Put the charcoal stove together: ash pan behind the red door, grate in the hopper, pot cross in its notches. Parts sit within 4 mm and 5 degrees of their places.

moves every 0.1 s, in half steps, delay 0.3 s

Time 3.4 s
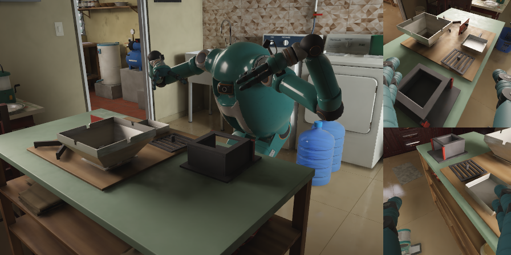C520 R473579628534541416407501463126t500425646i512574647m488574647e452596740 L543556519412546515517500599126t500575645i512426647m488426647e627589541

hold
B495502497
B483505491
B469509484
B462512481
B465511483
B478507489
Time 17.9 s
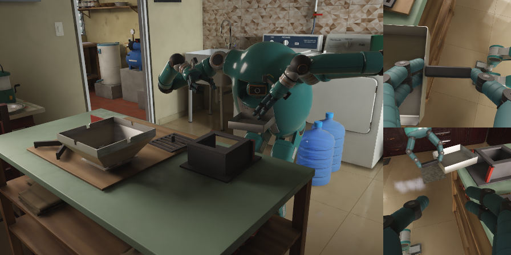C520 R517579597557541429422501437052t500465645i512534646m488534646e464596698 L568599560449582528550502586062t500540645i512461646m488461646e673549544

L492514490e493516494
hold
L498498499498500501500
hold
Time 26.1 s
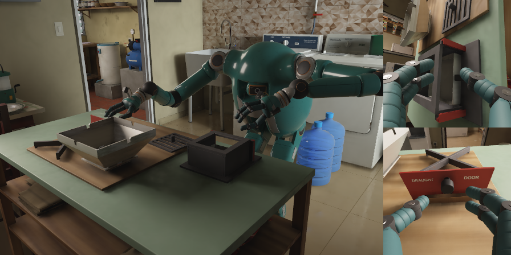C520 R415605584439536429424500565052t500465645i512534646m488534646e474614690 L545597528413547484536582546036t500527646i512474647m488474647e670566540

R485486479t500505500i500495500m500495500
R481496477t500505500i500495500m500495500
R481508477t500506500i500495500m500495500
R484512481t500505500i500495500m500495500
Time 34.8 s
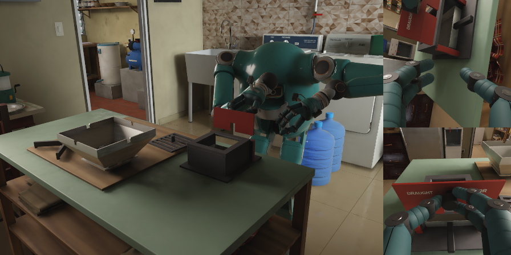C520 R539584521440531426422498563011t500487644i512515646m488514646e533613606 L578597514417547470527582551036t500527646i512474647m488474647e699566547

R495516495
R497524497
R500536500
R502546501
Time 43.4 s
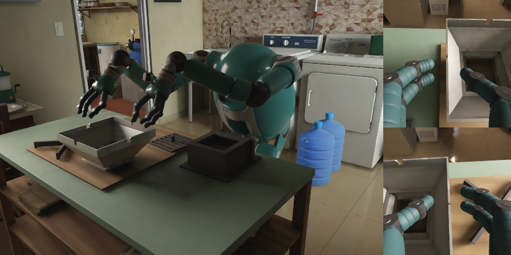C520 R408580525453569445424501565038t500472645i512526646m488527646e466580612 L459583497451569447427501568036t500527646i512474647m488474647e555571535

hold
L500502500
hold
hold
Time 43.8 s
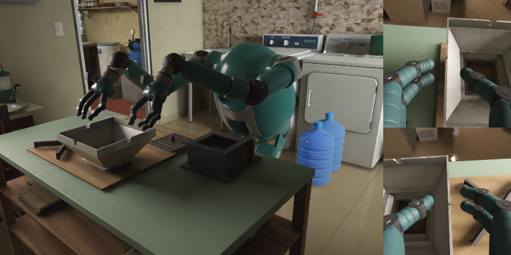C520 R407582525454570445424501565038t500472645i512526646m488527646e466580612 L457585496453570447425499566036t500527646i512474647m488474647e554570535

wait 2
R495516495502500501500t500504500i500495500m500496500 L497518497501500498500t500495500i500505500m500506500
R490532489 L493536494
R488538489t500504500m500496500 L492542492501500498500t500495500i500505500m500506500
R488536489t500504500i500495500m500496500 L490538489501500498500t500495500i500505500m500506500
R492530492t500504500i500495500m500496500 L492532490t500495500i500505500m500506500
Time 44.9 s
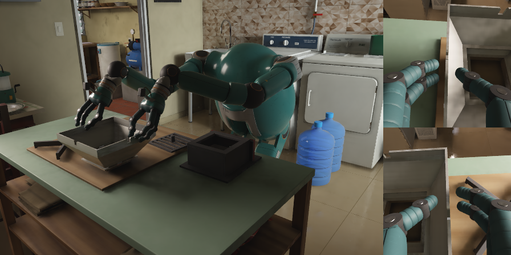C520 R404591522453570446424500565025t500478645i512519646m488521646e467581612 L455595494454572448424500566020t500519646i512481647m488482647e553574537

Rt500504500i500495500m500496500 Lt500495500i500505500m500506499
Rt500504500i500495500m500496500 Lt500495500i500505500m500506499
Rt500504500i500495500m500496500 Lt500495500i500505500m500501500
Rt500504500i500495500m500496500 Lt500497500i500505500
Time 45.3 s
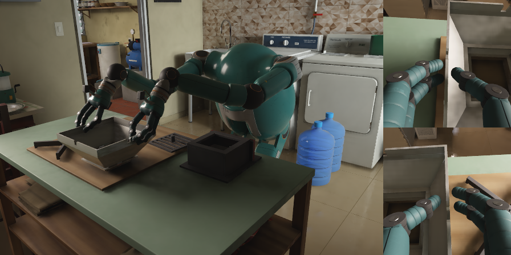C520 R404592521453570446424500565015t500483645i512514646m488516646e467581612 L455597493454572447425500566008t500513646i512487647m488489647e553574537

Rt500504501i500500499m500496501 Lt500498499i500501499m500503499
Rt500504500i500501499m500496500 Lt500487493i500510495m500512494
Rt500504500m500495500 Lt500477486i500519490m500521489
Rt500501500m500499500 Lt500470480i500524487m500526486
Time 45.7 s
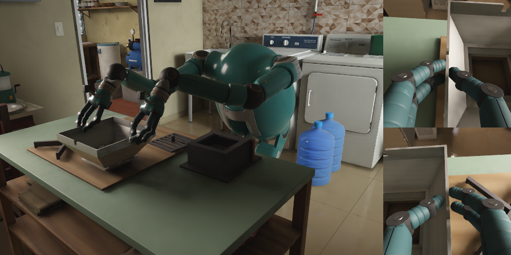C520 R404592521453570446424500565006t500488645i512510647m488512646e467581612 L455597493454572447425500566001t500509646i512491647m488491647e553574537

Rt500511495i500491497m500491496
Rt500522487i500482492m500482490
Rt500529480i500477488m500475486
Rt500528481
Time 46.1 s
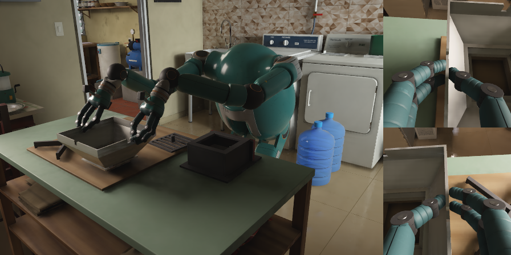C520 R404592521453570446424500565002t500491646i512510646m488509647e467581612 L455597493454572447424500566000t500507645i512492646m488493646e553574537

hold
hold
L499496502
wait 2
R500496500
hold
R500488500 L499488502
R502472501 L499472502
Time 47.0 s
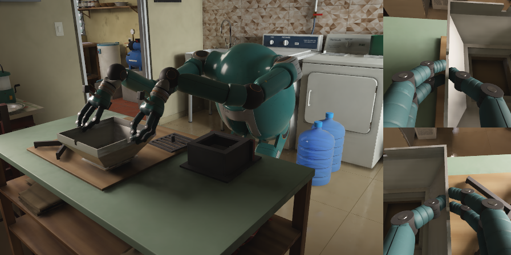C520 R404593521453570446424500565000t500493644i512508645m488508646e467581612 L455597493454572447424500565000t500507645i512493646m488493646e552574537

R502450501 L502452501
R504436501 L503438503
R503440503 L503440503
R501454502 L501454502
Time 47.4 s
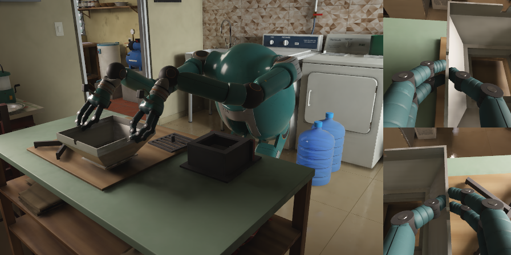C520 R403592521453570446424500565000t500493644i512508645m488508646e467580612 L455596493454572448424500566000t500507645i512493646m488493646e552573537

R500472500 L499472502
hold
hold
hold
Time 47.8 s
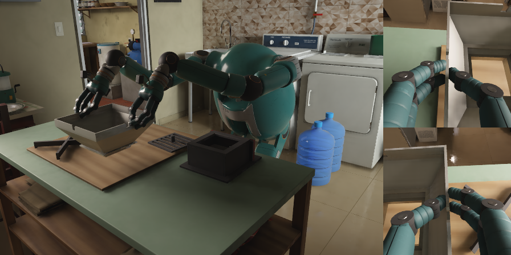C520 R404579521453570446424500565000t500493644i512508645m488508646e466572610 L455583493454572448425500566000t500507645i512493646m488493646e551566537

hold
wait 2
R504496501 L504498501
Lt500472482i500523487m500525486
hold
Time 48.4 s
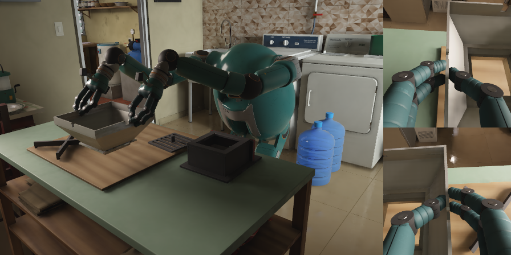C520 R404578521453570446424500565000t500493644i512508645m488508646e466570610 L455582493454572448424500566000t500507645i512493646m488493646e551565537

hold
B498502500
B493508500
B485515499
B478522499
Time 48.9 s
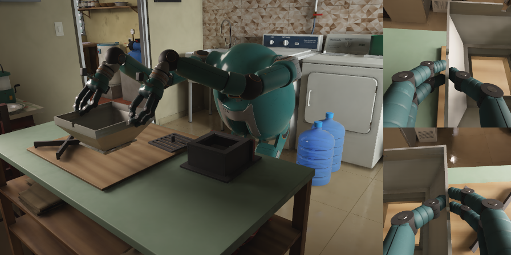C520 R404578521453570446424500565000t500493644i512508645m488508646e466571610 L455582493454572448425500566000t500507645i512493646m488493646e551566537

B474527499
B471531499
B470531499
B472529499
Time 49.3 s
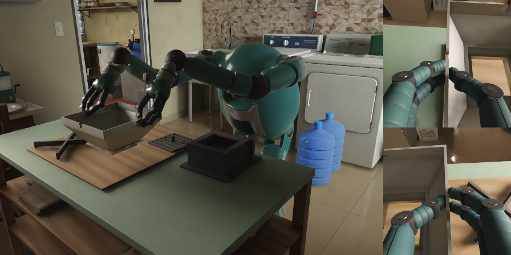C520 R409578522454570446424500566000t500493644i512508645m488508646e475571611 L461583494454572448425500566000t500507645i512493646m488493646e559565538

B476525499
B482519499
R498500501 B489512499
hold
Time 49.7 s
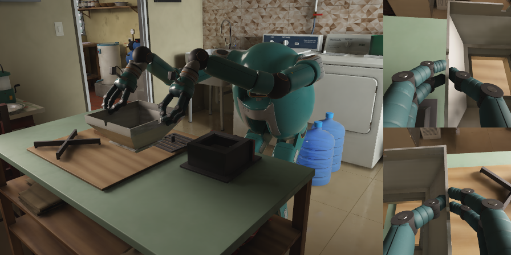C520 R431578523453570446425500566000t500493644i512508645m488508646e493571612 L482582495454572448425500566000t500507645i512493646m488493646e577566539

Rt500527483i500477488
hold
L499496502
hold
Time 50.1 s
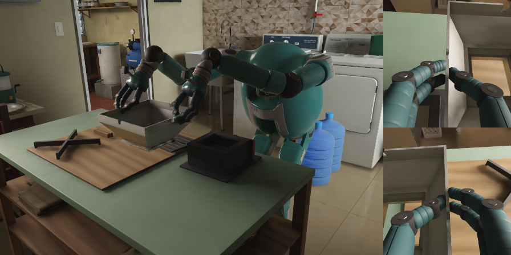C520 R439578524453570446425500566000t500493644i512508645m488508646e501571613 L490582496454572448425499566000t500507645i512493646m488493646e585566539

hold
hold
R502494501 L502494501
R513480499 L512480501
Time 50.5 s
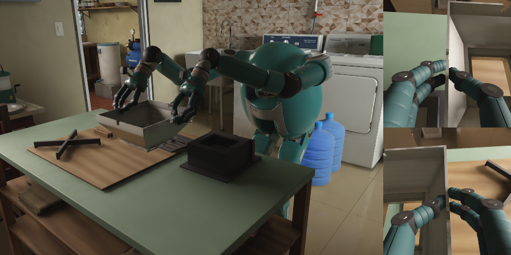C520 R438578524453570446425500566000t500493644i512508645m488508646e501571613 L489582496454572448425500566000t500507645i512493646m488493646e584565539

R525464498 L527464499
R547452494 L549454496
R567450490500498500500 L570452493500498500500
R582454488 L585456491
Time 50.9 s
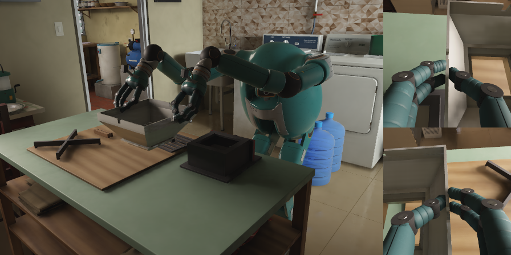C520 R439576524453570446425500566000t500493644i512508645m488508646e501570613 L490580496454572448425500566000t500507645i512493646m488493646e585565539

R588458488500498500500 L589462490
R592464489500498500500 L594466489500498500500
R592468487 L596472490e568508470
R592476487500498500500 L596478490502498501500
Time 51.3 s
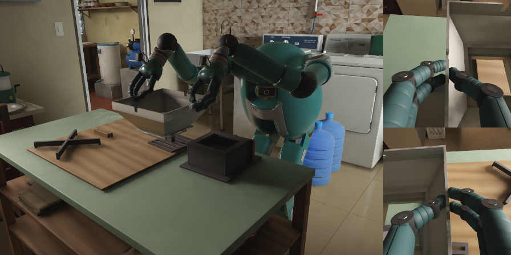C520 R454566522454570446424500565000t500493644i512508645m488508646e506569609 L506570494454572447424500565000t500507645i512493646m488493646e596564531

R594482487 L596484490
R597492486502498501500 L598494488
R594500487 L596504488500498500500
R579520490 L581522492
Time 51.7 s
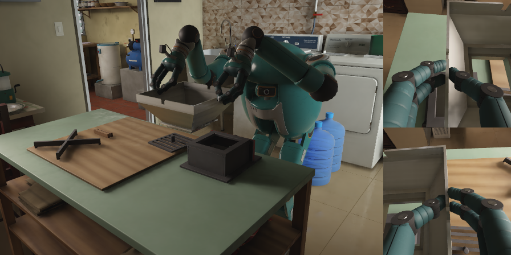C520 R472561519454570445423500564000t500493644i512507645m488508646e514570605 L524565492454571447424499565000t500507645i512493646m488493646e612565524

R560536493 L562536493
R534540496500498500500 L534540496
R513530499 L515532500
R502516501 L503516503
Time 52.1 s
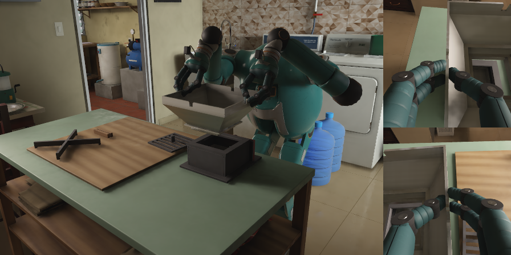C520 R494563516454570445423499564000t500493644i512507645m488508646e524574602 L546568489455571446423499564000t500507645i512493646m488493646e630569521

hold
hold
hold
hold
